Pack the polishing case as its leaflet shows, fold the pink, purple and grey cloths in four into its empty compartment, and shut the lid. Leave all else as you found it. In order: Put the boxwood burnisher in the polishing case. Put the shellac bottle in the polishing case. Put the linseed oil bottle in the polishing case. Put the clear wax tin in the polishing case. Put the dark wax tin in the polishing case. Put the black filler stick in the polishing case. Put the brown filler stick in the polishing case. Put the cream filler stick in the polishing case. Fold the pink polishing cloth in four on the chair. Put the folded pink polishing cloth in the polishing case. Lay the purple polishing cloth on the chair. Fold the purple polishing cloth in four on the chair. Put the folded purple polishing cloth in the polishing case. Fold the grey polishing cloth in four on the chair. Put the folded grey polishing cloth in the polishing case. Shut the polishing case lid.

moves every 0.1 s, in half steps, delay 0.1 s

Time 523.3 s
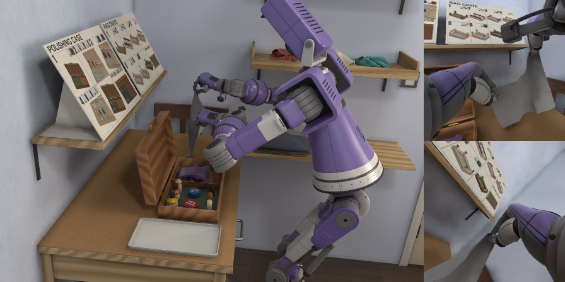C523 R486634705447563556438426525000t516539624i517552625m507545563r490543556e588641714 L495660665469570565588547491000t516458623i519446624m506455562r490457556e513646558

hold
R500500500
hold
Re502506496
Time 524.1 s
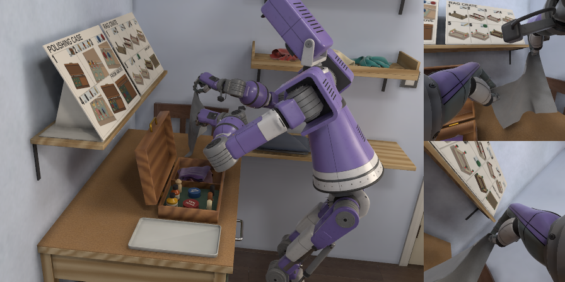C523 R486634705447564556438426526000t516540624i517552625m507545563r490543556e589649708 L495661665469570565588547491000t516458623i519446624m506455562r490457556e513646558

Re500554448
Rt501512496i502490496e499544453
Rt501514495i502488495
Rt501512496i502490496
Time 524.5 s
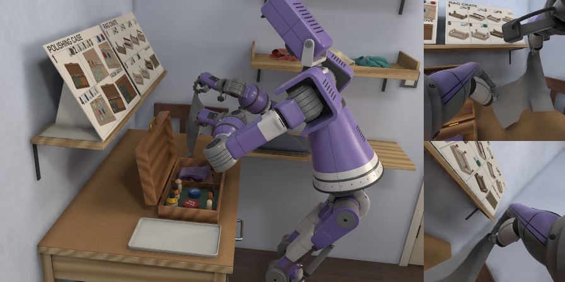C523 R486634706447564556438426526000t516540624i517552625m507545563r490543556e588658699 L495661665469570565588547491000t516458623i519446624m506455562r490457556e513646558

Rt500508497i501493497
hold
hold
Ri501493498
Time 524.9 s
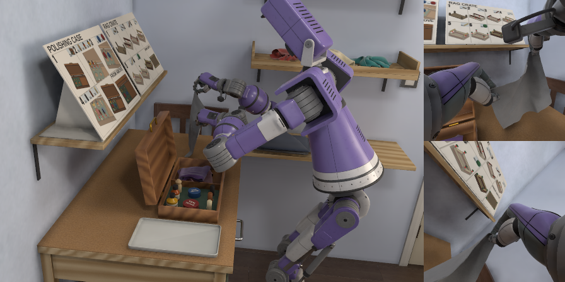C523 R486634706447564556438426526000t516540624i517553624m507545563r490543556e588658699 L495661665469570565588547491000t516458623i519446624m506455562r490457556e513646558

hold
hold
hold
hold
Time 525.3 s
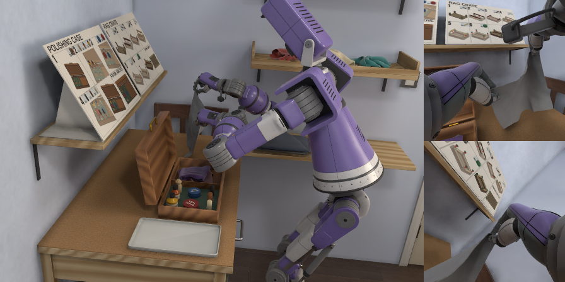C523 R486634706447564556438426526000t516539624i517552625m507545563r490543556e588658699 L495661665469570565588547491000t516458623i519446624m506455562r490457556e513646558

hold
hold
hold
hold
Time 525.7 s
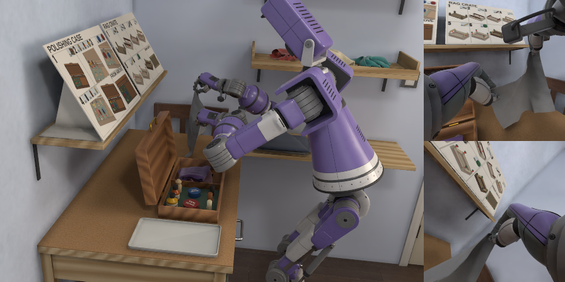C523 R486634706447564556438426526000t516539624i517552625m507545563r490543556e588658699 L495661665469570565588547491000t516458623i519446624m506455562r490457556e513646558

hold
hold
hold
hold
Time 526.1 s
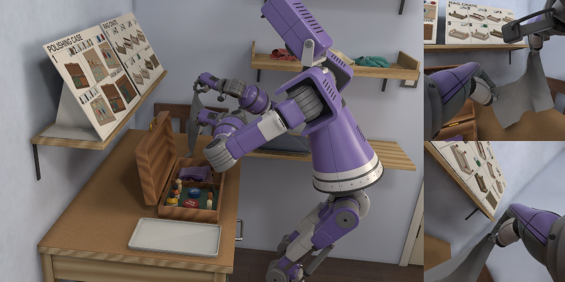C523 R486634706447564556438426526000t516539624i517552625m507545563r490543556e588658699 L495661665469570565588547491000t516458623i519446624m506455562r490457556e513646558

hold
hold
hold
hold
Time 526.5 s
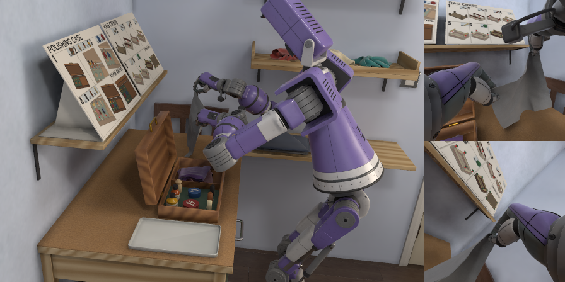C523 R486634706447564556438426526000t516539624i517552625m507545563r490543556e588658699 L495661665469570565588547491000t516458623i519446624m506455562r490457556e513646558

hold
hold
hold
hold
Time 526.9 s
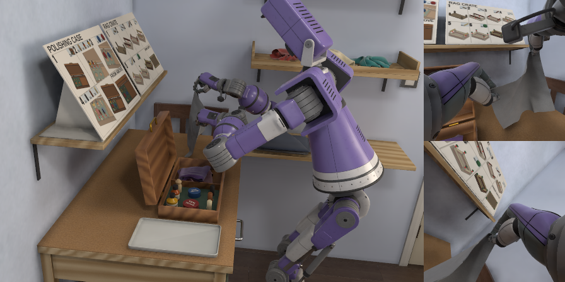C523 R486634706447564556438426526000t516539624i517552625m507545563r490543556e588658699 L495661665469570565588547491000t516458623i519446624m506455562r490457556e513646558

hold
hold
hold
hold
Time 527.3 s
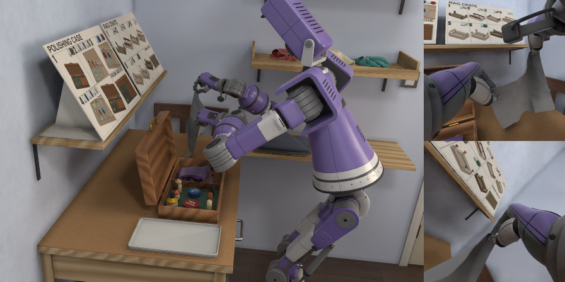C523 R486634706447564556438426526000t516539624i517552625m507545563r490543556e588658699 L495661665469570565588547491000t516458623i519446624m506455562r490457556e513646558

hold
hold
hold
hold
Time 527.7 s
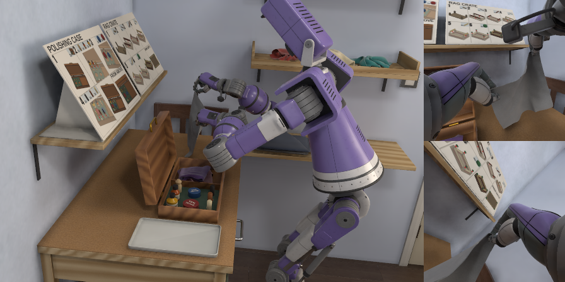C523 R486634706447564556438426526000t516539624i517552625m507545563r490543556e588658699 L495661665469570565588547491000t516458623i519446624m506455562r490457556e513646558

R502502503498498501500 L503498501498502501500
R507502507498496501500 L504494502495504503500
R515504512498494504500 L507488503490506506500
R522504517496492505500 L509482504488508507500
R524506520496490505500 L512480504486508508500i501516493
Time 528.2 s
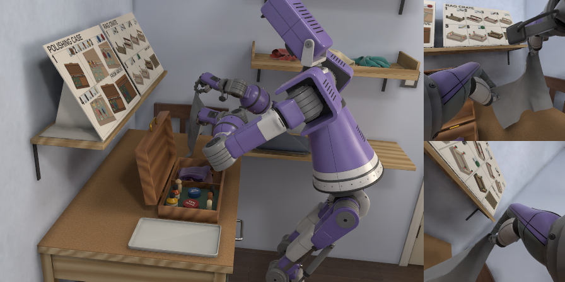C523 R489635707444563553439425525000t516539624i517552625m507545563r490543556e594658702 L496659665469572562586550486000t516458623i519446625m506455562r490457556e511644559

R524506520494490506500 L512480504485508510500
R525508522494490506500 L513480506485508510500
R525506522494490506500 L512480504485508510500t502485494
R525506522496492505500 L512482504484508508500
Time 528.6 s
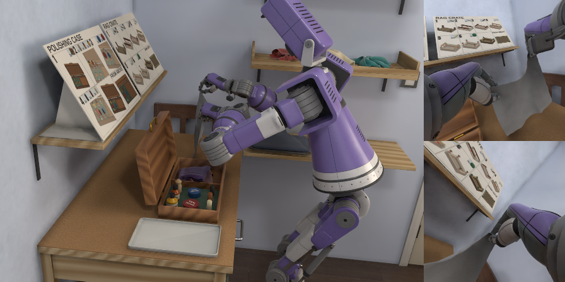C523 R494636711437563546440423523000t516539624i517552625m507545563r490543556e606656706 L498655666467576556581553475000t516458623i523449624m506455562r490457556e509640562

R524506520496492505500 L513482506485508510500e485472514
R523508518494490506500 L513484506485510510500
R526510519494490506500 L513484506485510510500
R529512517496492505500 L516484507486508508500
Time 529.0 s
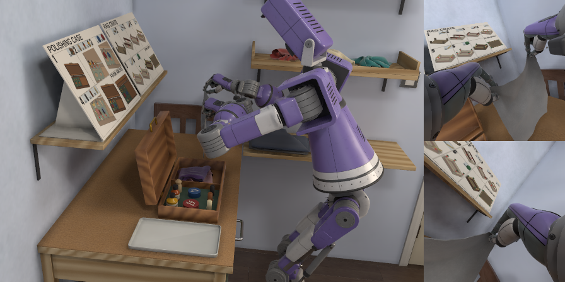C523 R499638715432562539442422522000t516539624i517552625m507545563r490543556e617653709 L501651667465580549575556463000t515457623i523449624m506455562r490457556e506635565

R531512516498492504500 L518484506489508509500
R533514515497492502500 L519486504489508509500
R533514512497494502500 L520490506491508508500
R535514511497494502500 L519488507492508510500
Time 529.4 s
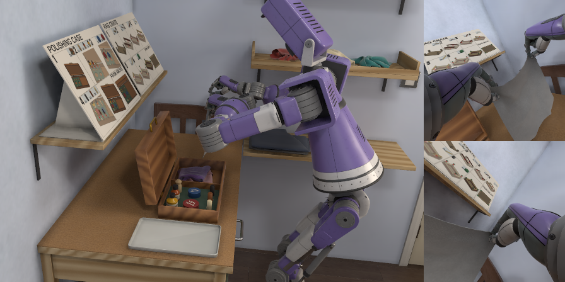C523 R506641718428561534443421521000t516539624i517552625m507545563r490543556e628650710 L505648667462581545568557454000t515457623i523449624m506455562r490457556e505632568

R535514511497492502500 L519490507490508511500
R532514510497492502500 L520492506489508509500
R530514510497494502500 L519492507491506508500
R523510507497496502500 L512494504494504506500
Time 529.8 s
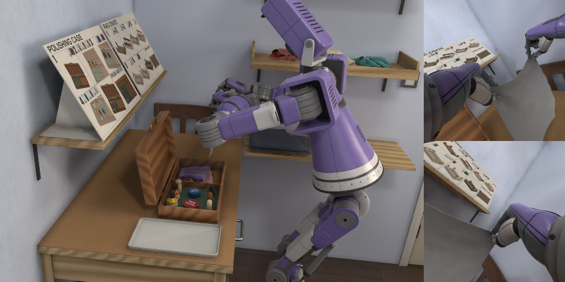C523 R514644720425560528443420520000t516539624i517552625m507545563r490543556e638648709 L509646669459581542561559446000t515457623i523449624m506455562r490457556e505630571

R515506505 L508496502497504502500
L504498502498502501500
R501502502
L500500500
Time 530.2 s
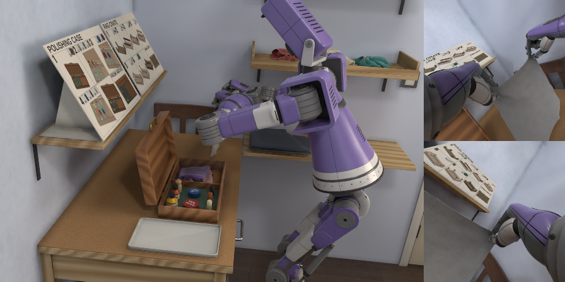C523 R516645721425560526443420520000t516539624i517552625m507545563r490543556e641648708 L511645669458581540558559444000t515457623i523449624m506455562r490457556e504630572

hold
hold
hold
hold
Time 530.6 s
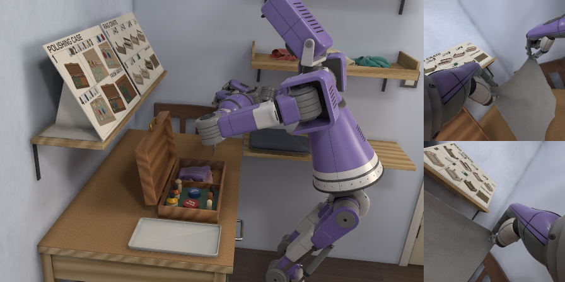C523 R516645721425560526443420520000t516539624i517552625m507545563r490543556e641648708 L511645669458581540558559444000t515457623i523449624m506455562r490457556e504630572

hold
hold
hold
hold
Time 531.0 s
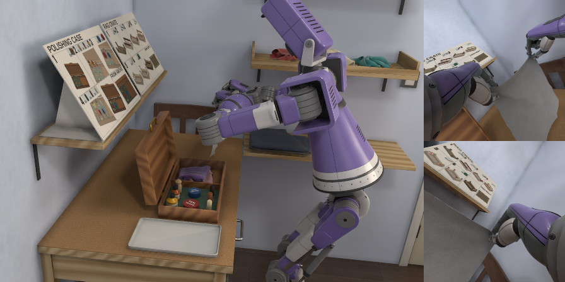C523 R516645721425560526443420520000t516539624i517552625m507545563r490543556e641648708 L511645669458581540558559444000t515457623i523449624m506455562r490457556e504630572

hold
hold
hold
hold
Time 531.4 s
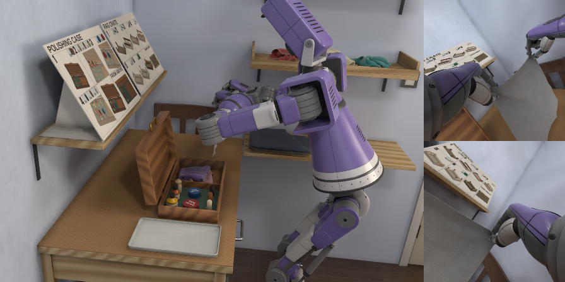C523 R516645721425560526443420520000t516539624i517552625m507545563r490543556e641648708 L511645669458581540558559444000t515457623i523449624m506455562r490457556e504630572

hold
hold
hold
hold
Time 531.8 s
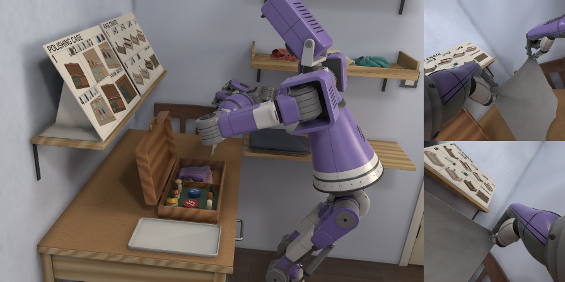C523 R516645721425560526443420520000t516539624i517552625m507545563r490543556e641648708 L511645669458581540558559444000t515457623i523449624m506455562r490457556e504630572

hold
hold
hold
hold
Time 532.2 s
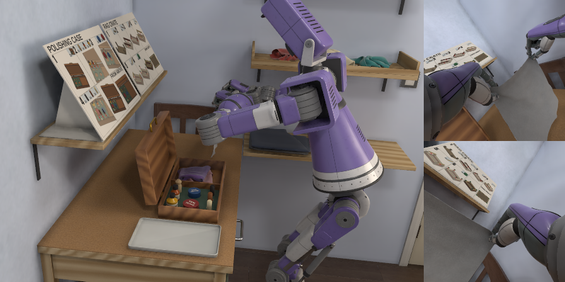C523 R516645721425560526443420520000t516539624i517552625m507545563r490543556e641648708 L511645669458581540558559444000t515457623i523449624m506455562r490457556e504630572

R497504499499500498500 L497504499
R497512499500500496500 L496512500499500498500e497498499
R494522501499500494500 L494522501498498497500e500502500
R491528501497500492500 L491528501495496496500e504508500
R487532501496502490500 L488534500495496496500e506510499
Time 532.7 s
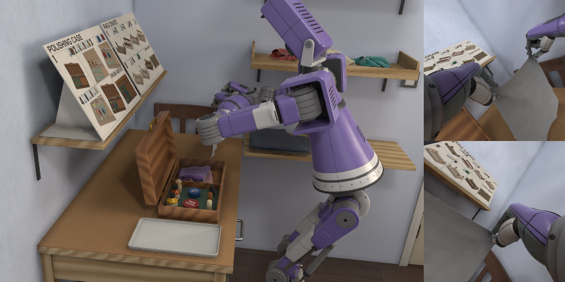C523 R515648721427563526441422521000t516539624i517552625m507545563r490543556e639647709 L510648669458582539560557444000t515457623i523449624m506455562r490457556e505630572

R482534502495502489500 L484536501497496495500e503512498
R478532502495502489500 L478532502497496495500e503510498
R473528503497502488500 L474528504497494495500e503506498
R471526502497500488500 L472526504497494495500e502504499
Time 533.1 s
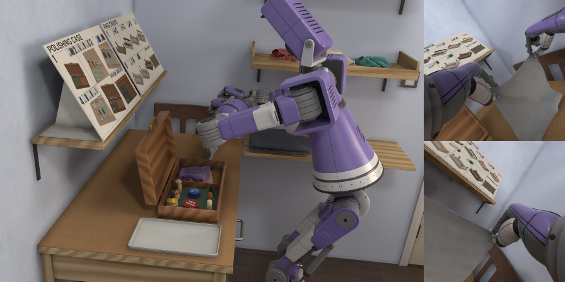C523 R511656722432569525435428524000t516539624i517552625m507545563r490543556e633647711 L506656670460585535564553444000t515457623i523449624m506455562r490457556e505632572

R466526502494500487500t500510497i501492497 L469528503495494496500e502504499
R465524505494502487500t501512496i502490496 L466526502495494496500e502504499
R464524503497502488500t500510497i501492497 L464526503497494495500e501502502
R463526502497500488500t500509497i501493497 L464528503497494495500e501502502
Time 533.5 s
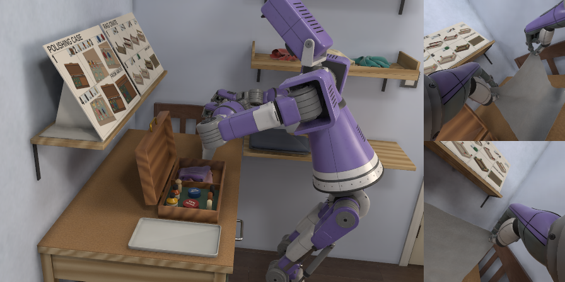C523 R504662723440577523428436527000t516540624i517552625m507545563r490543556e624647714 L499662670461587530568549446000t515457623i523449624m506455562r490457556e506633572

R463524502495500489500t501511496i502491496 L464526503497494495500
R464524503495500489500t500510497i501492497 L463526504497494495500
R464528503494500487500t500508497 L464526503496494493500
R463526504494500487500t501510497i502490497 L464526503496494493500
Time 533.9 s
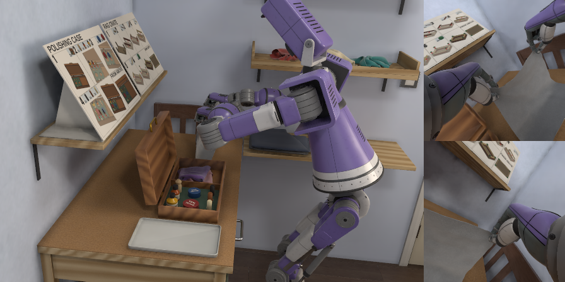C523 R496668723447582520423443529000t515540624i516553625m507545563r490543556e614648714 L491668671464589526572545447000t515457623i523449624m506455562r490457556e506634572

R463526504495500489500t501512496i502488496 L464528503496494493500
R464526503497500488500t501514495i502487495 L464526503496494493500
R464526503497500488500t501513495i502488495 L464526503496494493500e500496512
R466524502495500489500t501515494i502486494 L464526503496494493500e500496514
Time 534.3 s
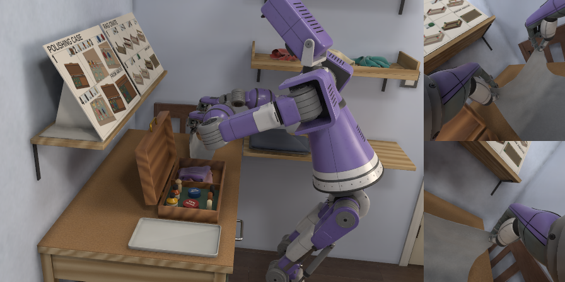C523 R488674724455588517418452531000t516540624i517552625m507545563r490543556e604648714 L483674672468592521577539450000t515457623i523449624m506455562r490457556e507634574

R469524503495500489500t501517493i503485493 L467524504497494495500e501498513
R476518503497500492500t501519492i503483492 L476518503498496497500
R485510502500500496500t501517493i503485493 L487510501499498498500
R493506500t500515494i500487494 L496506500
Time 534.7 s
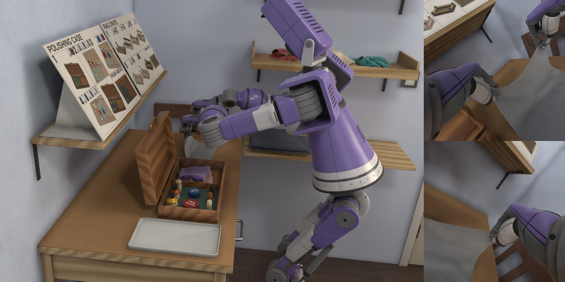C523 R482678725461591515415459532000t517540624i519552625m507545563r490543556e597647712 L477679673470594518580535451000t515457623i523449624m506455562r490457556e507634577

Rt499509497i498493497
hold
hold
hold
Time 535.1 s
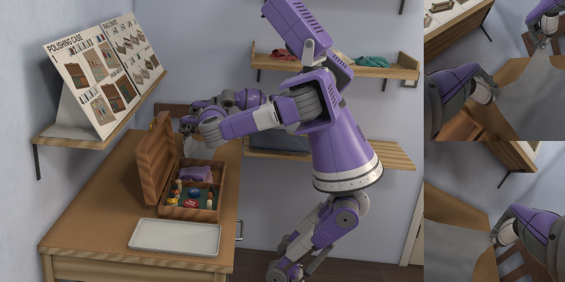C523 R482679725462591515415459532000t515540624i517553625m507545563r490543556e597647712 L477679673470594518580534452000t515457623i523449624m506455562r490457556e507634577

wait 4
R504504500499500498500 L499502498499498498500
R511508498498498497500 L501506497498496497500
R518512496498494497500 L505510497498494497500
R526516493497492495500 L510514496497492495500
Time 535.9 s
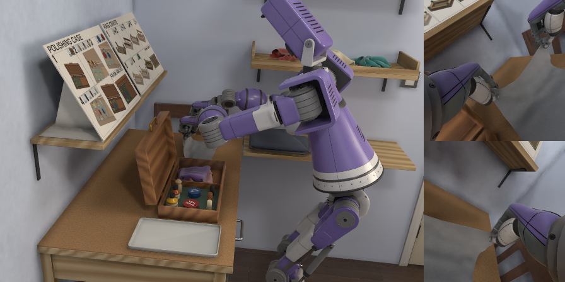C523 R484680724463592513413461531000t515540624i517553625m507545563r490543556e599647713 L477681672472595516582533453000t515457623i523449624m506455562r490457556e507635577

R533516493497494492500e525486517 L515516493497494495500
R535512492497498492500 L521512492498498497500
R537510491497498492500 L525512491498500497500
R538512488497500492500 L528512492498500497500
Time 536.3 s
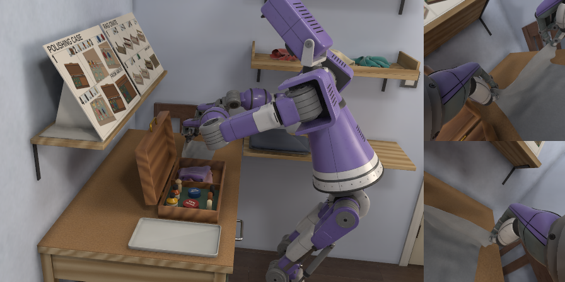C523 R492683722468594511410466529000t515540624i516553625m507545563r490543556e605644716 L482683671474596514584529455000t515457623i523449624m506455562r490457556e508637577

R539516490497500492500 L530514491498500497500
R535516492499500494500 L532516492498500497500
R535516492499500494500 L532520492498500497500e503508498
R535518492499500494500 L531520493498500497500
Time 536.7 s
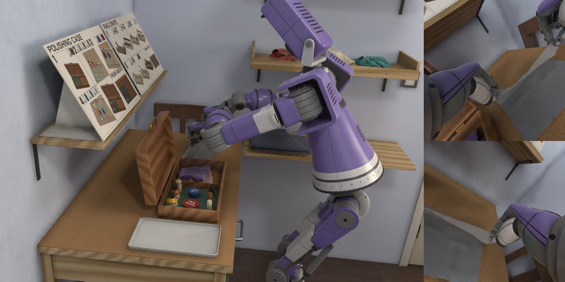C523 R500687720472596509409471530000t514540624i516553625m507545563r490543556e611644717 L489687669477596512585526454000t515456623i523449624m506455562r490457556e510639576

R535520492 L531520493498500497500
R533522493498500497500 L531520493498500497500
R532524494497500495500 L529522494498500497500
R530524495499500494500 L527524495498500497500
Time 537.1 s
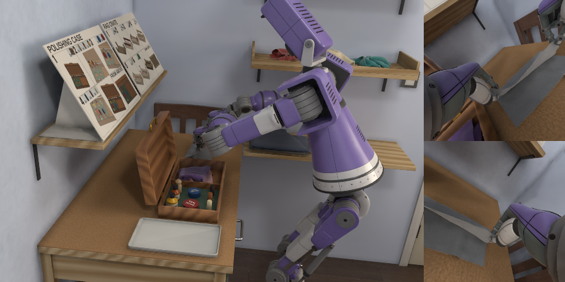C523 R508692718475597508408474530000t514540624i516553625m507545563r490543556e616643717 L495692667479597511586524454000t515456623i523449624m506455562r490457556e511642576

R527526495499500494500 L526528496498500497500
R526528496499500494500 L526528496
R520524497500500496500 L521526496499500498500
R515524498498500497500 L517526497498500497500e507506503
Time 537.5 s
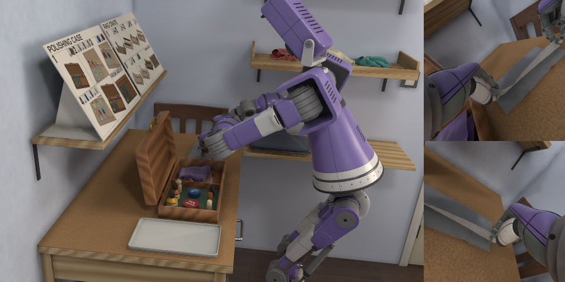C523 R513697717479598507407478530000t514540624i516553625m507545563r490543556e620643717 L501698666481598510586522454000t514456623i523449624m506455562r490457556e514646576

R506524499 L506522499
R500522500 L500518500
R499516498 L497516499
R499508498 L497508499
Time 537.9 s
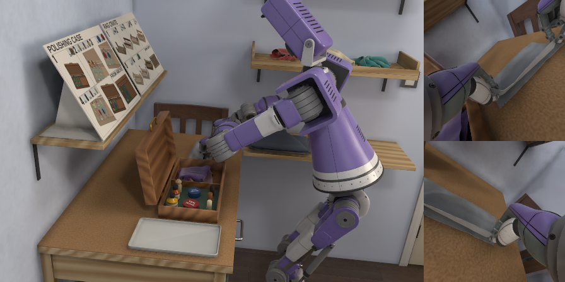C523 R514702717480598506407479530000t514540624i516553625m507545563r490543556e620645716 L501702665482598509586521454000t514456623i523449624m506455562r490457556e515647576

hold
L500502500
hold
hold
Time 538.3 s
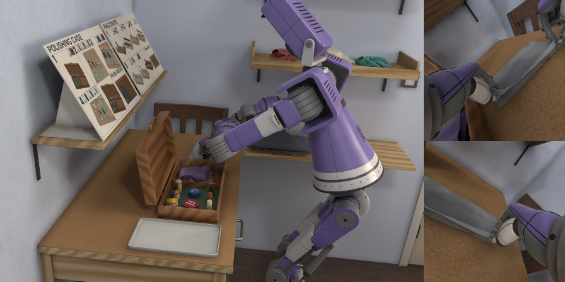C523 R514702717480598506407479530000t514540624i516553625m507545563r490543556e620645716 L501702665482598509586521454000t514456623i523449624m506455562r490457556e515647576

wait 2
R501502502501500497500
R503500501t501505498i501495498m500500502r500499502 L502498499501500497500t502491496i496510495m500501503r500500502
R504500500499500498500t501500500i500501500m500499504r500499505 L503498498500500496500t501501500i494501499m500502507r500502506
R503500498498500497500t501493500i499507500m500497508r500498509 L505500497498500497500t502510502i495492501m500500508r500503507
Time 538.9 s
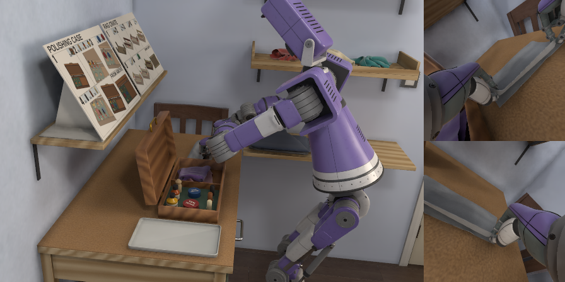C523 R514702717481598506407480530000t514540624i517553625m507545565r490542558e620645716 L501702665483598509587519454000t511457622i519447624m506456566r490458558e515647576

R503500498500500496500t500496501i499505501m499499508r500498508 L505500497498500497500i497493501m500499507r500501506
R503500498500500496500t500491500i499509500m499500506r500499505 L505500497498500497500t503512501i497488501m500500502r500500505
R506500499498500497500t500496500i500504500m500501503 L503500498498500497500t500505501i498496501m500500502r500500503
R504498500498500497500t500493500i499507500m500500502 L504500500498500497500t499506500i499494500m500500502
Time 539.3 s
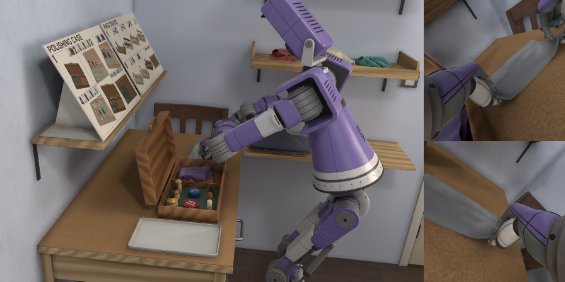C523 R516702716484599505406484531005t515532624i516561625m506543573r490540566e619644717 L503702664486599507587516454008t516470624i515437626m506456572r490460566e515647576

R503498498t500498500i499502500m500500501 L504500500498500497500t500502500i500498500
R503498498500500496500t500493500i499507500 L505500497498500497500t500506500i500494500m500500501
R506500499t500498500i500502500 L505498497498500497500t500501500i500498500m500501501
R504500500498500497500t500493500i500507500 L503498498t500506500i500494500
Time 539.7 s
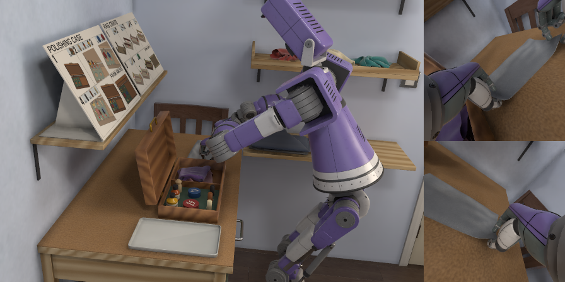C523 R517702716487599505406486531013t515527624i515567625m506543574r490540566e619643717 L504702664488599506587513453014t515474625i515433626m506456574r490460566e514646576

R504500500498500497500t500498500i500502500 L504500500498500497500t500501500i500499500
R504500500500500496500t500493500i500507500 L506500499t500507500i500494500
R506498499t500498500i500502500 L503496498499500498500t500502500i500498500
R503486498501502502500t501495500i500505500 L504484495501502502500t500505500i500495500
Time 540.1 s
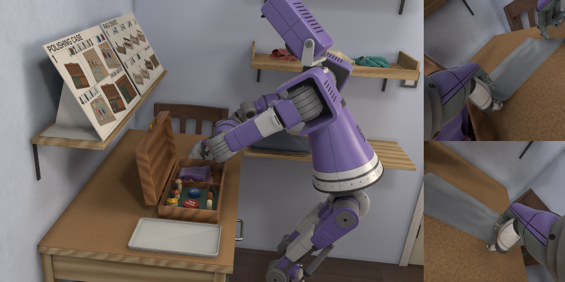C523 R518702716489599504406489531022t515521624i515572625m506543574r490540566e619642718 L505702664490599505588511453021t515479625i515428626m506457575r490460566e514646576

R502474499500506504500 L506468494503502505500e489488490
R500468500501508506500t500497500e506490506 L506460494505504508500e488486489
R500466500503508508500e508490505 L503460493506504510500e490488487
R499466498504508510500e508494502 L503460493506504510500e490488487
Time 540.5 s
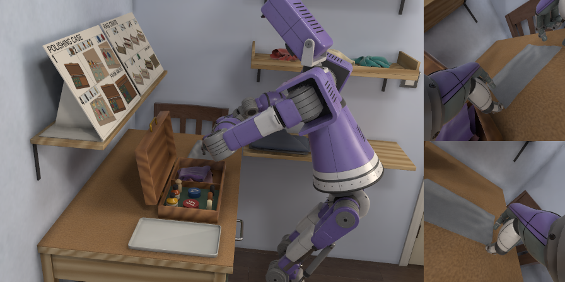C523 R518695716485599506408484535026t515518624i515575625m506543574r490540566e621641719 L506694662484598509586518452025t515481625i515425626m506457575r490460566e512644573

R499470498503508508500 L506464494504504510500
R500476500503506505500 L504472495501502506500
R500486500502504503500 L502482499502502503500
R500494500 L500492500
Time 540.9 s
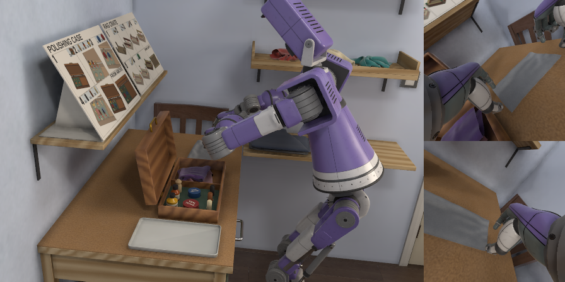C523 R518690716481598509410479539026t515518624i515575625m506543574r490540566e622640719 L506687662480597512583524450026t515481625i515425626m506457575r490460566e511642572

hold
hold
R498500501499504498500 L500496496500502500500
R496500500499510498500 L499492491500504500500
